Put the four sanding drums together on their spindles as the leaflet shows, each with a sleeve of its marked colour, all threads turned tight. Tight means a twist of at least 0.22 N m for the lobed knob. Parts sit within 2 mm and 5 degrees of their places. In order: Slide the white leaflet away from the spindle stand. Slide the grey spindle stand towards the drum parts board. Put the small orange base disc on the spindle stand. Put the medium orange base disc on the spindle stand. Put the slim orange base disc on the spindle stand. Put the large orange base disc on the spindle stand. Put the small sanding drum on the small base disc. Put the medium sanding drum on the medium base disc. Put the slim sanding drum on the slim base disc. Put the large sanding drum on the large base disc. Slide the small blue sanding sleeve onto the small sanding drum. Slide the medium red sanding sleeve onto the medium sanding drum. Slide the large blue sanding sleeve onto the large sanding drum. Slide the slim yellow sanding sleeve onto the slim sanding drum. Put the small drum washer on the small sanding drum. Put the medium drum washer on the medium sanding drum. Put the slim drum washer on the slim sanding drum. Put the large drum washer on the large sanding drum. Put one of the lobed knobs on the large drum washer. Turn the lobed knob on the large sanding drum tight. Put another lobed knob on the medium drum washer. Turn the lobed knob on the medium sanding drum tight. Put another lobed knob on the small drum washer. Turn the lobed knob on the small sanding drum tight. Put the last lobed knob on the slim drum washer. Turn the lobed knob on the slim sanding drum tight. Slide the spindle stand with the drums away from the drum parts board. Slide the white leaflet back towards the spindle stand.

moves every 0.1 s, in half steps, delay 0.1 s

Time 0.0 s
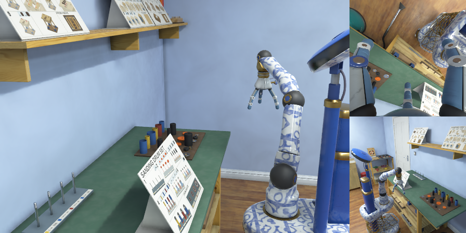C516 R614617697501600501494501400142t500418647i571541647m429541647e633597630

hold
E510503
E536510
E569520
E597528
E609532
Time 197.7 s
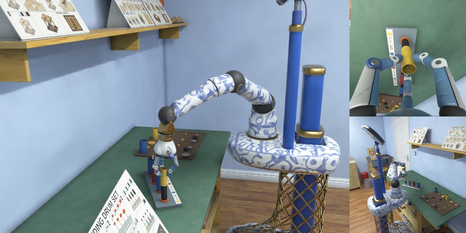C516 R487659579490599505403489521023t500480646i517510646m484509646e562569611

R500550500
R500556500
R500556500m514491493
R500542500
R500528500t500510496i489492495m511493495
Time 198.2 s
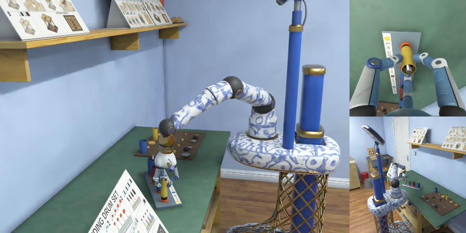C516 R487672579491599505403490521023t500480646i517510646m484509646e560575609

R500514500t500503498i496497498m504498498
Rt500499500i501500500m500500499
Rt500499500m499501500
Rt500499500i501501500m499501500
Rt500498500i502501500m499501500
Rt500494500i505503500m495503500
Rt500492500i506503500m493504500
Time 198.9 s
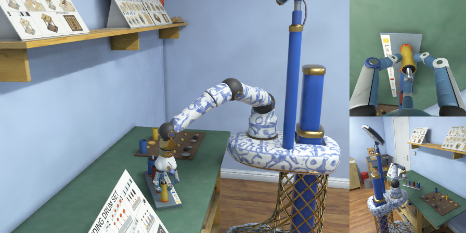C516 R487675579490599505403489521028t500478646i519511647m482510646e560577608

Rt500495500
hold
hold
R500486500
R500470500
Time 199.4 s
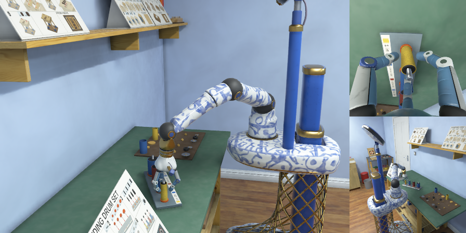C516 R487675579490599505403489521042t500471646i525514647m475514646e559577608

R500456502
R500450502m501500500
R503454512t500502500i496498499m504498499
R507466527t500500501i499500500m501500500
R511474553500502500500e518458514
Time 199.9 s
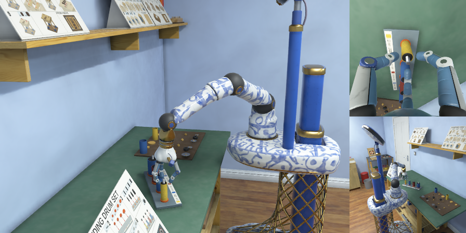C516 R487664580490599505403489521041t500471646i525514647m476514646e561571610

R515480577500504500500i501501500e520448522
R519486594500508498500e518444531
R522490606501514498500
R523494610501518498500
R521496612499520496500
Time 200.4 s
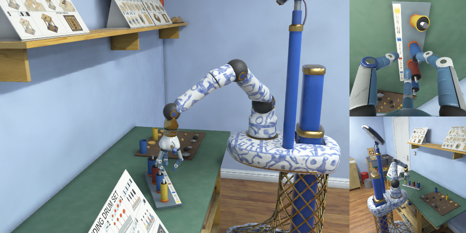C516 R491660598490599504404490526041t500471647i524514646m476514646e566557617

R521498612499522496500
R521500612501524496500t500501499
R523504610501526496500
R521504610499526496500e496480534
R521504610500524498500
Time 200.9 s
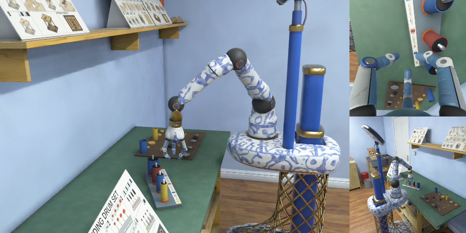C516 R498659630494600505412492547041t500472646i524514646m476514646e567547629

R523506610500524498500
R523508612499524496500
R521510612499524496500
R521510610500524498500
R520512608500524498500
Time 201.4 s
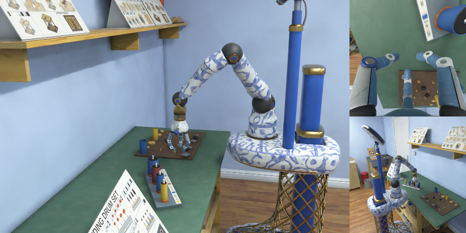C516 R504661660497600504424495565041t500472646i524514646m476514646e563543640

R523514610498526499500
R521514610498526499500e472508546
R523516610498524499500e470512544
R522518608500524498500e467514551
R520520608500522498500e467516558
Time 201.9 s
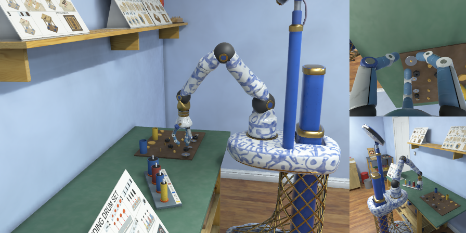C516 R510665689499600502441498581041t500472646i524514646m476514646e556544653

R520522608498522499500e466522562
R522528608498518500500e466526564
R521532604500514500500e467530568
R518538592500510500500e470532565
R515540577500508500500
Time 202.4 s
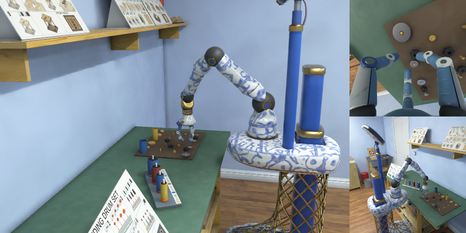C516 R516672717501600500457501590041t500472646i524514646m476514646e547550671

R511538553
R507534529
R502522510
hold
hold
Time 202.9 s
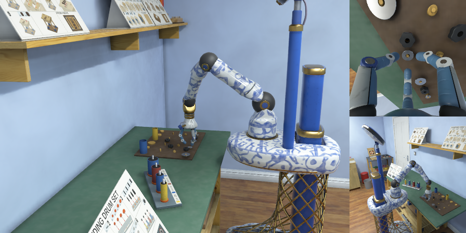C516 R518681730501600499460501592041t500472646i524514646m476514646e542557681

hold
R500500500
R500502500
R500506500
R500508500
R500510502
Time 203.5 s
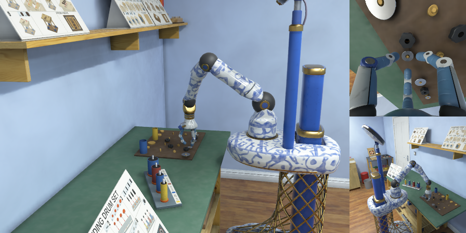C516 R518682729501600500460501592041t500472646i524514646m476514646e542558681

R502510501
R502510500
R500508500
R500508500
R500510500
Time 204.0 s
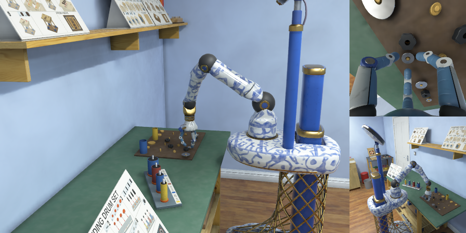C516 R519685730501600500460501592041t500472646i524514646m476514646e541559683

R500510500
R500508500
R500508500
R500508500
R500506500
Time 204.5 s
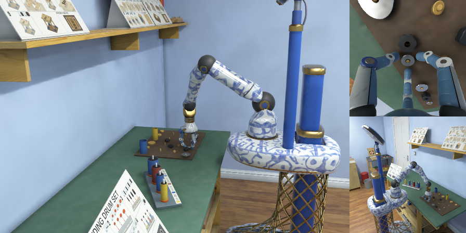C516 R519687729501600500460501592041t500472646i524514646m476514646e540561684

R500504500
R500504500
R500504500
R500500500
hold
Rm499500501
hold
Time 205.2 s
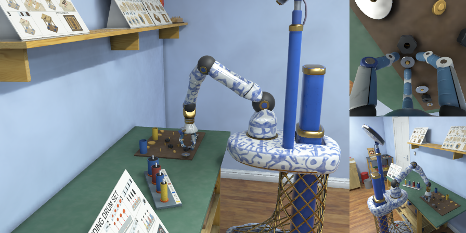C516 R519688730501600500460501592040t500472646i524514646m476514647e540561684

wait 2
R500500502i500499500m501499500
R500498502t500504500i497498500m504497500
Rm505498500
Rt500504501i496498501m505498500
R500500500500498500500t500504501i496498501m505498500
Rt500504500i496498500m504497500
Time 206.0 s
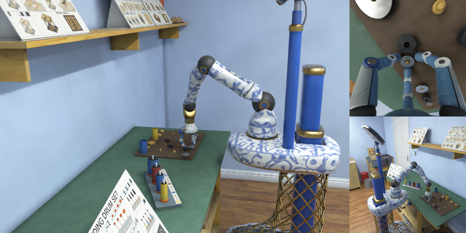C516 R519688730501600500460501592032t500476646i522512646m480512647e540561684

Rt500506500i495497500m504497500
Rt500501500i497498500m500499500
Rt500504498i495497497m505497497
Rt500506497i492495496m509495496
R502492500i493496496
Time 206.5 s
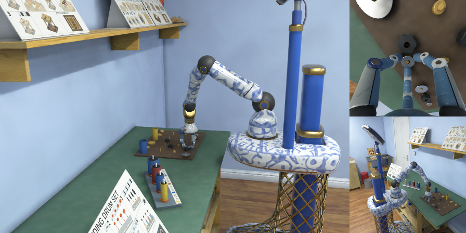C516 R519688730501600500459501591026t500479647i519511647m482510647e540561684

R501478498
R498468490i493497497m507496496
R492464475
R487462454
R482458432
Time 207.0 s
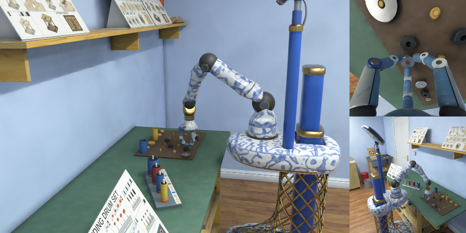C516 R518682727501600500459500591025t500479647i518510646m483510646e542557681

R478458417
R475460407
R474462403
R472466402e526482428
R472468402e525488432
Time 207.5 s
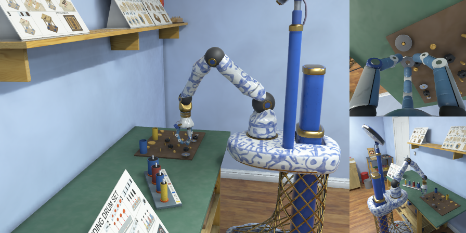C516 R512671706501600500459500591025t500479647i518510646m483510646e549549664

R473470399e526490438
R473470399e527490442
R472472400
R472474400
R473476399
